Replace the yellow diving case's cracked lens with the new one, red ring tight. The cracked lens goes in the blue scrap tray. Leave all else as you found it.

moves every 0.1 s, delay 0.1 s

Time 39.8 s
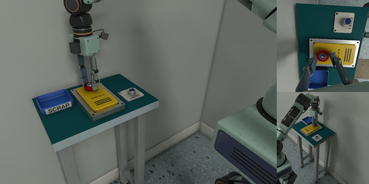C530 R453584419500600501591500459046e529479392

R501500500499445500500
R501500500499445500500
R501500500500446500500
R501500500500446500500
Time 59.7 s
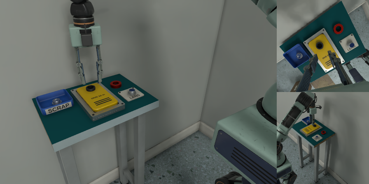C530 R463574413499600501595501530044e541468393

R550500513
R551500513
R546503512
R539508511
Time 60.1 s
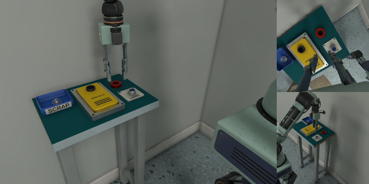C530 R484575418499600500595501530044e556459393

R529513509
R519516505
R510515502
R503511501
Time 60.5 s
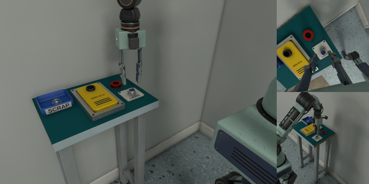C530 R494581421499600500595500530044e560459395

R500506500
hold
R500500500
hold
R500501500
R500507499
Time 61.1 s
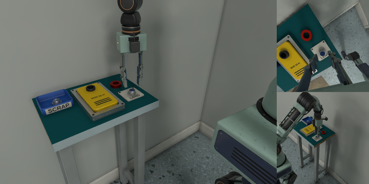C530 R494582421500600500595500530044e560460395

R499513499
R499515499
R500513500
R500509500
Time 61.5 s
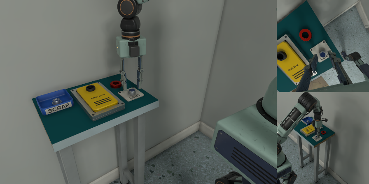C530 R494588421500600500595500530044e557463397

R500505500
hold
R500501500
R500500500500501500478
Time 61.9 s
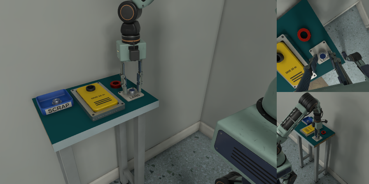C530 R494590421500600500595500530044e557463398

hold
R500500500500500500500
hold
hold
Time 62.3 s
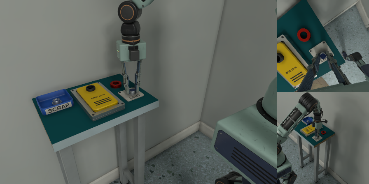C530 R494590421500600500596500529025e557463397

hold
R500496500500500500496
R500490500
R498481499
R493474499
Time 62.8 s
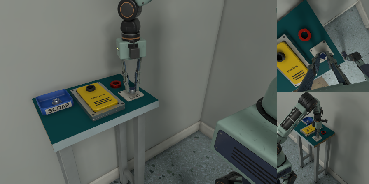C530 R493585421500600500596500529025e558461396

R481472499
R470475499
R460484499
R455493498
